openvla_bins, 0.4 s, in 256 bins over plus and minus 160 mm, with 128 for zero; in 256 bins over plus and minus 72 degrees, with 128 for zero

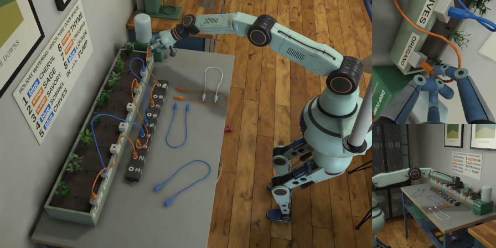R -180 -368 1725, -83 37 42, -56 -59 -58, 13, tips 0 27 104, 8 3 142, -8 3 143. Base. Camera 2072, 1 -64 -77

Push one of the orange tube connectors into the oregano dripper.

128 136 138 128 128 128 3 128 128 128 128 128 128 128 128 128 128 128 128
